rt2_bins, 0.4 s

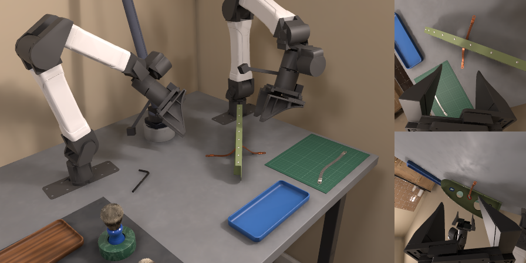R 165 -33 85, 73 39 -57, -69 48 -55, 75. L 287 157 118, 2 -39 -92, -78 57 -26, 75. Camera 911 -574 578, -69 55 -47, 64 77 -3

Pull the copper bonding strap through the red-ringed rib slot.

0 124 120 141 128 127 128 0 128 128 128 128 128 128 0
